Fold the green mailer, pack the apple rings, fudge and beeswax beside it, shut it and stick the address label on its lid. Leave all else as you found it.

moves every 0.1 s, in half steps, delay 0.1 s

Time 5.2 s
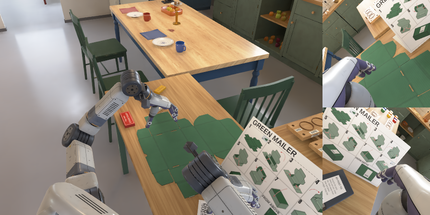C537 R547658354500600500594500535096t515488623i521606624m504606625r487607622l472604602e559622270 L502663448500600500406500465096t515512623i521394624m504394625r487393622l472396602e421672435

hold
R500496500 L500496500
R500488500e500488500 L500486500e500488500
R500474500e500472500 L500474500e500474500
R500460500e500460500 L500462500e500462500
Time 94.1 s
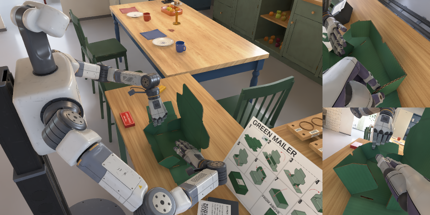C537 R522720441454584527483462591030t555604575i527644597m504654602r482645598l460621587e496665355 L496710498495599513466486593000t515463624i517451625m506455562r490458556l478459551e426670559

Rl497500499 L542532512496500515500
L531530511496500511500
R500512500496500502500l498498502 L519526509497500508500
R502516505501500493500 L511520506
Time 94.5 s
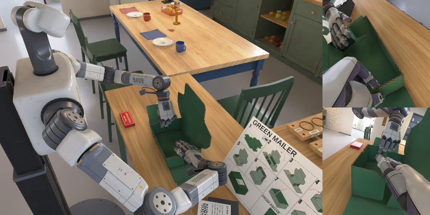C537 R522721442454585527483462591030t555604575i527644597m504654602r482645598l459623584e496665355 L503714500486599509467487593000t515463624i518452624m506455562r490458556l478459551e432671555

R505520507504500485500 L507516506
R506522508505500482500 Lt504473488i504524487r500499500
R507522510505500481500e496502495
R505522511505502481500e495502493
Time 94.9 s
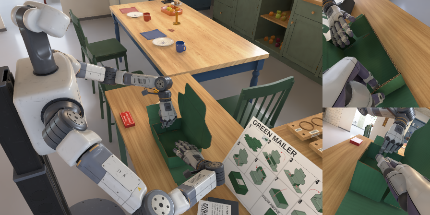C537 R524723444467589532477459589030t555604575i527644597m504654602r482645598l459623585e495666353 L503715500486599509467487593000t515464624i518452625m506455562r490458556l478459551e432671554

R503520512504502483500l499497503
R499520513500500491500l500498503
R497518512l501498503
R496516511
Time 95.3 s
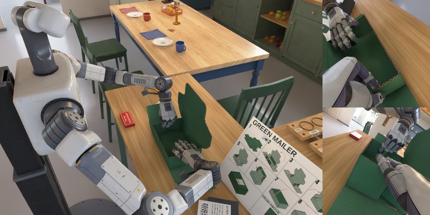C537 R525725446476590535474459587029t555605574i527644597m504654602r482645598l459623585e494667353 L503715500486599509467487593000t515464624i518452625m506455562r490457556l478459551e432671554

R494516507497500503500l501498502
Rt500499501
hold
Rl501498503
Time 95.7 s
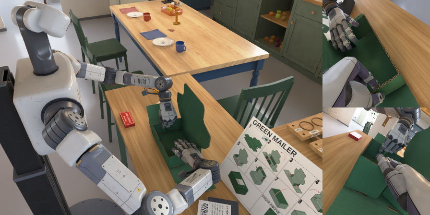C537 R524725447475590535474459587029t554605573i527644597m504654602r482645598l460622585e494667354 L504715500486599509467487593000t515464624i518452625m506455562r490457556l478459551e432671554

Rt501499502
Rt502498502l500498503 Lt504477490i503520490
Rl500498502 L500502500t502490497i501509497
L501496502t500501500i500499500
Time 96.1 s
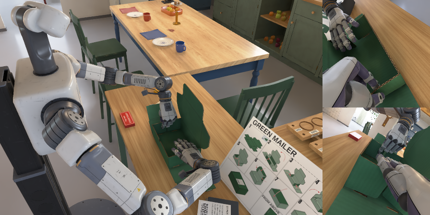C537 R524725448475590536474459587029t555604574i527644597m504654602r482645598l461622586e494667354 L503715500486599509467487593000t515464624i518451625m506455562r490457556l478459551e432671554

Rt501499502 L503470501t500503500i500498500
Rt500499502l499499501 L503436501t500504500i500495500
R497516497t500499502 L503406501t500506500i498483501m500501504r500501502l500501501
L500394504499500498500t500506500i497478500m500502507r500502506l501502505
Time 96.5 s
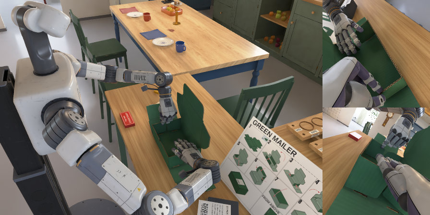C537 R524725447475590535474459587029t555604574i527644597m504654602r482645598l460622586e494667354 L503704500486599509467487593003t515469624i517447626m506455563r490458557l478459551e434667556

Rt502498502 L492410536493500494500t500501500i498488499m500502508r500500505
Rl500499501 L478440575487500490500t500498500i499498499m500500506r500501503l500501503
L468468606482500488500i500503500m500499505r500500502l500500502
L464482614481500486500m500500502r500500502
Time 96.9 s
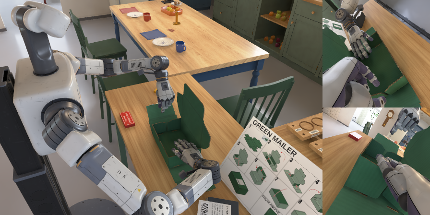C537 R524725447475590535474459587030t555604574i527644597m504654602r482645598l460622585e494667354 L500690513493600502466496594009t515470624i515436625m506457572r490459562l478461556e426662564

Rl499499502 L466486613481500486500m500500502r500500502l501500502
L466486613481500486500r500500502e418480538
L470488602484502488500r500500502l500500502
Rl500499501 L476492585487502490500r500500502l500500502
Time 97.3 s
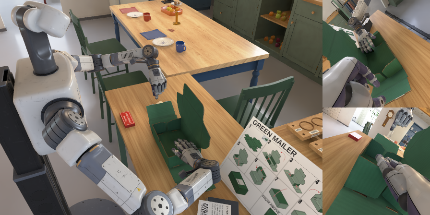C537 R524725447475590536474459587030t556604575i527644597m504654602r482645598l460624584e494667354 L493686535503599489467512594009t515470624i515436625m507457574r490459564l479461558e409659572

Rl500498502 L487496549493500494500
Lr500501501
L503500501500500500500
Rl500498503
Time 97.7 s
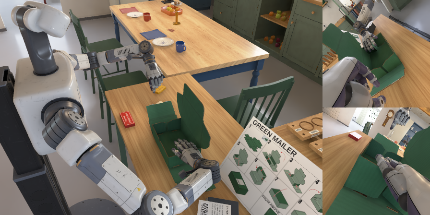C537 R524725447475590535474459587030t556604575i527644597m504654602r482645598l460623585e494667354 L491686541506599485468516593009t515470624i515437625m507457574r490460566l478461560e405658573

L503502501
hold
Rl499498503
Li500499501m500500501
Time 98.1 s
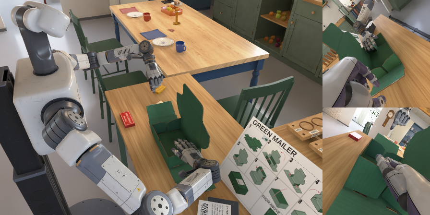C537 R524725448475590536474459587030t556604575i527644597m504654602r482645598l460624584e494667354 L491686541506599485468516593009t515470624i515437625m507457574r490460566l478461560e405658573

Rt501499501l499497503 Lt500507501i500490502m499499505r500501503
Rl499498502 Lt500522502i501477502m498491529r500502518l501503510
Rl499497502 Lt500534500i504466499m497464547r498481546l500495533
Rl499499500 Lt500534498i502472498m497441542r497450552l496466547
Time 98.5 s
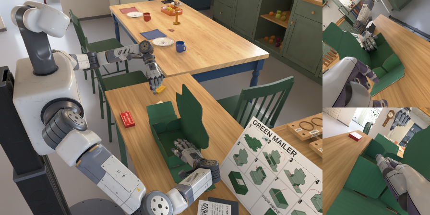C537 R524725448476590535474459587030t556604574i527644597m504654602r482645598l460621588e494667354 L491686541506599485468516593044t515490626i517414628m505448604r490461588l480464573e405658573

Rl499500499 Lt500523497i504481497m499447521r498438534l491437532
Rl499501498 Li503491498m501473503
Rl499501497 Lm501490499r500478499l498470496
Rl499502497 Lr500489498l501488495
